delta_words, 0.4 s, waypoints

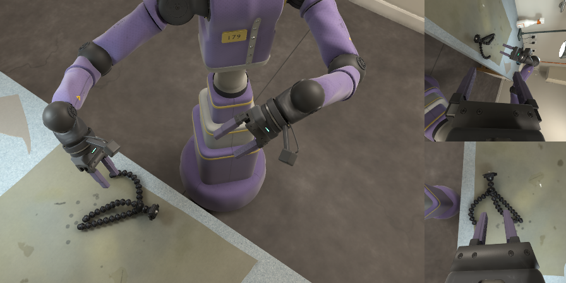R -226 795 327, 41 83 -39, -36 -24 -90, 29. L 45 675 352, -81 51 -31, -57 -81 15, 68. Camera 1838, 1 88 47, 100 -1 0

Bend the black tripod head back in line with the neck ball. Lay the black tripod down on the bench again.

R left 11 up 10 away 4 L right 0 tipaway 0
